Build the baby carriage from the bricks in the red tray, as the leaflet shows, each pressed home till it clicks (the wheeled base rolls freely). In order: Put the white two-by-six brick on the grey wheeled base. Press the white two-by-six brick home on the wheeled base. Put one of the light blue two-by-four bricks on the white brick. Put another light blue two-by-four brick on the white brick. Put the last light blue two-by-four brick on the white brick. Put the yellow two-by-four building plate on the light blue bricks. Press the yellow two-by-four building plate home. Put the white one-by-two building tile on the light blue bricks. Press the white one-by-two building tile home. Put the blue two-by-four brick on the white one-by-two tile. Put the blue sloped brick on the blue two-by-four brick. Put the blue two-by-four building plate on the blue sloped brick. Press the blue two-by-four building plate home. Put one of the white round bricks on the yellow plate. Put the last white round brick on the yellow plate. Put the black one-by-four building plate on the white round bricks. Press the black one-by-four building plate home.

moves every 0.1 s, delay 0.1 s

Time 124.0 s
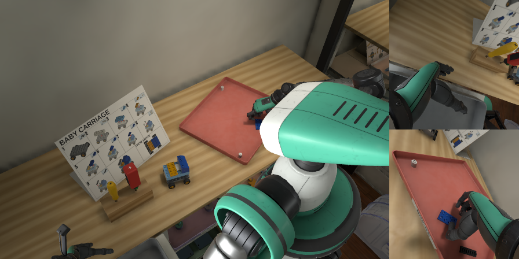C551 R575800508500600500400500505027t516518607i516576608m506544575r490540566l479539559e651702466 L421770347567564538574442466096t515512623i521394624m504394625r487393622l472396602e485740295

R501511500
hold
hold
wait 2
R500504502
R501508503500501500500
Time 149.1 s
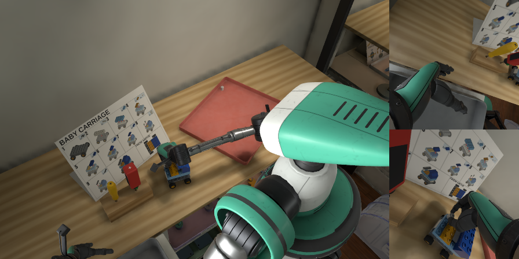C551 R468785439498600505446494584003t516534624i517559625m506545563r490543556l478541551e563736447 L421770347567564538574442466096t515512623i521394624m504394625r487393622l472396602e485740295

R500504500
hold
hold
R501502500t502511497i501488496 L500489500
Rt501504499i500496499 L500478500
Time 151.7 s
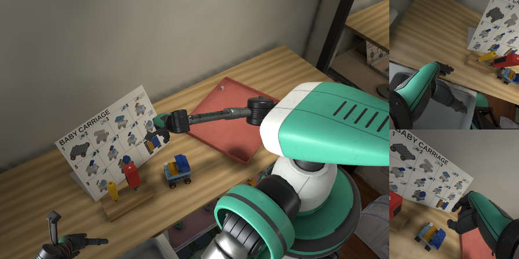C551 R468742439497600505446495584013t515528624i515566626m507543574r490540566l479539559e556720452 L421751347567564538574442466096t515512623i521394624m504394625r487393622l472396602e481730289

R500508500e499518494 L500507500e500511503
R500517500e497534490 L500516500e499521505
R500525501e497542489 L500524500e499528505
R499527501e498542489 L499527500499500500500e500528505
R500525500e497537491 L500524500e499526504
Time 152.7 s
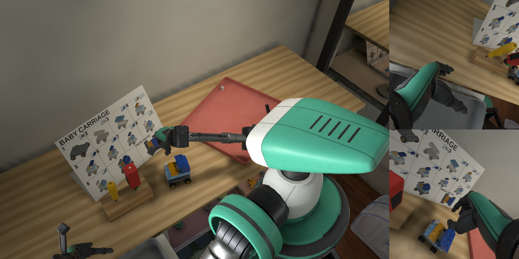C551 R468762439498600504446495584013t515528624i515566626m507543574r490540566l479539559e554751445 L421771347567564538574442467096t515512623i521394624m504394625r487393622l472396602e481752292

R501516500e494532490 L500516500e498524504
R501510500e493527489 L501510500501500500500e497521504
R501502500501501500500e495516489 Le498512503
Re498505493 L500499500
hold
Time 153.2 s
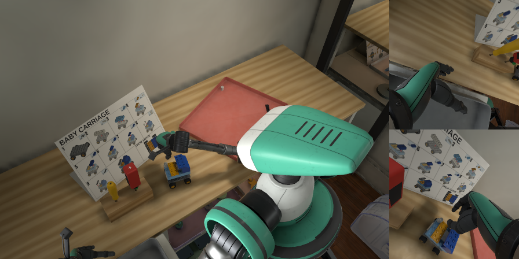C551 R468767439498600505446495584013t515528624i515566626m507543574r490540566l479539559e551766440 L420776347567564538574442466096t515512623i521394624m504394625r487393622l472396602e480763294

hold
hold
R501501516500501503500t500497501i500503500e507499516 L504501504502502499500
R503501532501502506500e516496532 L507501507504503498500e502500498
R509501546501504509500e526499537 L509501509505504497500e503498496
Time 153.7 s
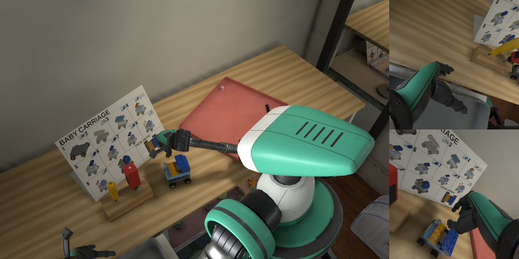C551 R468768443495600506447493585014t515526624i515567626m507543574r490540566l479539559e552766441 L422777348568562538573442464096t515512623i521394624m504394625r487393622l472396602e480763294

R515500553502506513500t500499500e534507531 L510500509505504497500e503499496
R520501557503508514500 L510501509505504497500e503501497
R523502559503510513500e539516516 L510501508505504497500e503501497
R525503560504511510500 L509501508506504497500e503500498
R527503559504511507500 L509501509506503497500e503500498
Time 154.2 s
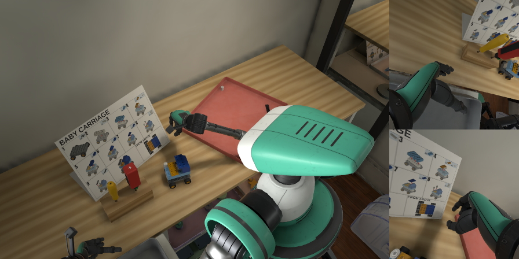C551 R477768473474596512463479590017t515525625i515569626m507543574r490540566l479539559e570769456 L427776353574555539567442453096t515512623i521394624m504394625r487393622l472396602e482763293

R528503559503511503500 L509502509505503497500e503500498
R529503559502511501500 L509502509505504497500e502500498
R529503558502511500500 L509501509506504497500e502500498
R530504557501511500500 L509501508506504497500e502500498
R531505556501511500500 L510501508505504497500
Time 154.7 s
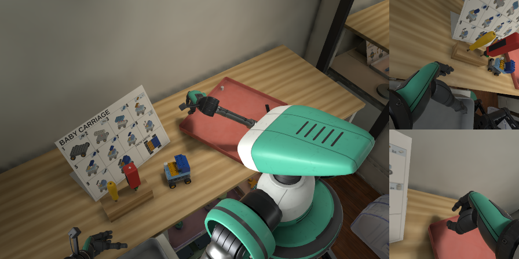C551 R492770505474594522482473595017t515525625i515569626m507543574r490540566l479539559e585770463 L432777357580546539560444443096t515512623i521394624m504394625r487393622l472396602e483762292

R532506556501511500500 L510501509505503497500
R532506556501511500500 L509501509505503498500
R533507555500511499500 L509501509505504498500
R533508555497511497500 L509501509505504497500
R533510555494511495500e501485513 L509501509506504497500
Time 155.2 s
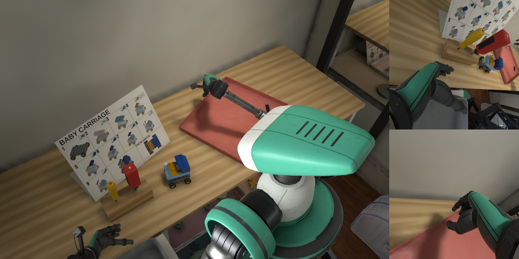C551 R510774535480594526502474596017t515525625i515569626m507543574r490540566l479539559e593767468 L438777362585539537553447433096t515512623i521394624m504394625r487393622l472396602e484765293

R534513555491511494500e495480515 L509501509506504497500e501504502
R534516554489511493500 L509501509505504497500e501500500
R531519549487509493500 L508501507504503497500e501498499
R527524542486508493500 L507501506504503497500e501499498
R520528530489506494500 L507501506504502498500e501501500
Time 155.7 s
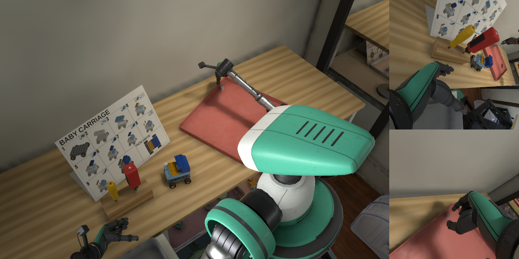C551 R529783563495599509518492598017t515525625i515569626m507543574r490540566l479539559e589755475 L442777367589530534545451425096t515512623i521394624m504394625r487393622l472396602e484766294

R513530520494503496500 L506501506503502498500
R507526511498501498500 L505500505503502498500
R503522504 L505500504503502499500
R500512501
R500505500 L501500501
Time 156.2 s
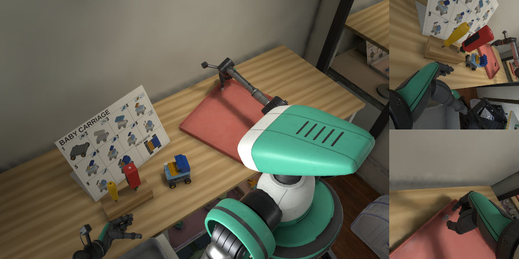C551 R535796570500600500522500597017t515525625i515569626m507543574r490540566l479539559e580747477 L445777369591526532541455421096t515512623i521394624m504394625r487393622l472396602e485767295

hold
hold
hold
R498507500t500506500i500493500
R497514500
R497514500i500493500
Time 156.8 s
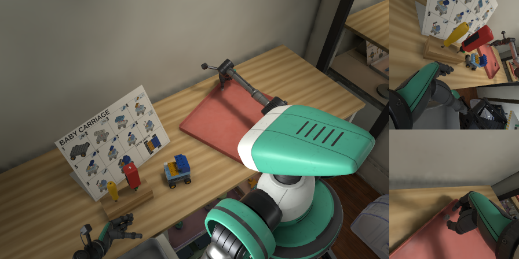C551 R535798571500600500522500598016t515525625i515568626m507543574r490540566l479539559e579748477 L445777369591526532541455421096t515512623i521394624m504394625r487393622l472396602e485767295

R499509500t500505500i500492500
R500505499t500505500i501493500
Ri501492500
R500501500t500503499i501493498
R500502500t501510497i502487495m500500498r500500498l500500499
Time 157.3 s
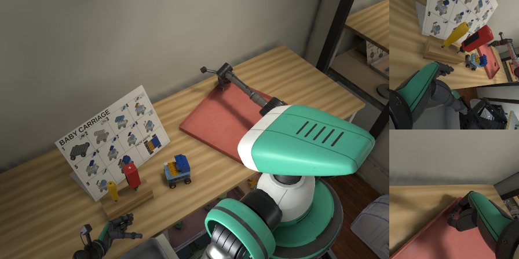C551 R534802570500600500522500598005t515532625i516559627m507543574r490540566l479539559e578748476 L445778369591526532541455421096t515512623i521394624m504394625r487393622l472396602e485767295

Rt502517494i503482492m500500497r500500497l500500497
Rt502519493i503482492m500500497l501500497
Rt502519494i503481493m500500497r500500497
Rm500500497r500500497l501501498
Rt502518494m500500497l500500498
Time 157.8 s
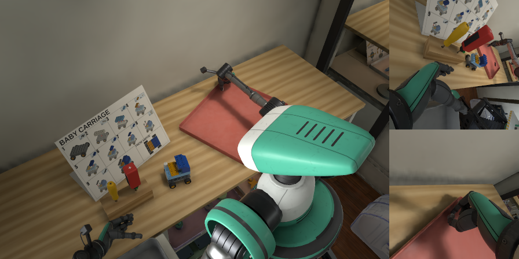C551 R534803570500600500522500598003t515533624i516557626m507544571r490540563l479539556e578747476 L445778369591526532541455421096t515512623i521394624m504394625r487393622l472396602e485767295

Rm500500497r500500497l500500498
R501499500m500500497r500500497l500500498
R501489500
R500476499m500500497r500501497l500501498
R497464495
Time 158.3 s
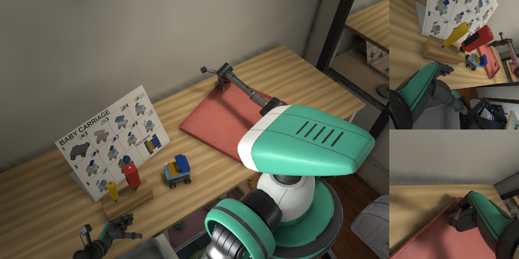C551 R534801570500600500522500598003t515533624i516557626m507544567r491540559l479539553e578748476 L445778369591526532541455421096t515512623i521394624m504394625r487393622l472396602e485767295

R496459488501500501500
R492461478505498502500m500501498r499501499l500501499
R488465468508495504500
R485469458510493505500
R482473450512490506500r500502499l500501499
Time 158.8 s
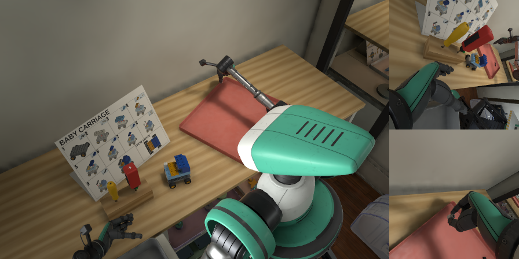C551 R530781562497600508519493598004t515533624i516557626m507545563r490541557l479541551e587754476 L445778369591526532541455421096t515512623i521394624m504394625r487393622l472396602e485767295

R478479444512488506500e528524488
R477484441511488506500e522519489
R477488441508488505500e514516489
R476490441505487504500e506513490
R475492441502487502500e499510491
